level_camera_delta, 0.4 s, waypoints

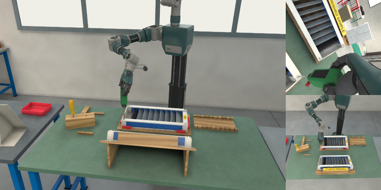R -116 661 1414, -39 92 0, 11 4 -99, 35, tips 21 21 124, 24 72 125, 7 71 124, -10 42 56, -21 38 54. Base. Camera 926, 0 43 90, 100 0 0

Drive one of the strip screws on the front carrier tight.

R499492500500499500485t502539485i497479494m499485494r500499500l500500500 B500500500
